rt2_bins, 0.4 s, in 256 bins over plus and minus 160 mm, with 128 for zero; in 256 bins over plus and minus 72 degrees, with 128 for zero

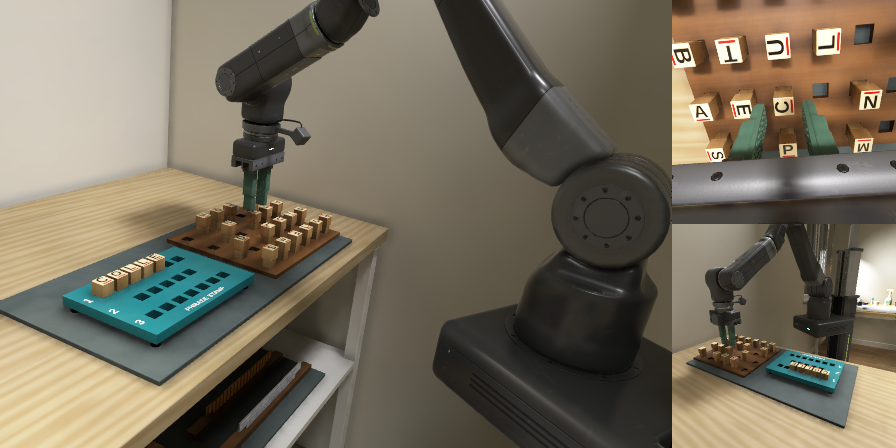R 636 178 72, 0 -1 -100, -55 84 0, 33. Base. Camera -258 613 403, 77 -54 -34, -53 -84 13

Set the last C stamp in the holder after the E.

0 128 128 111 128 128 128 179 128 128 128
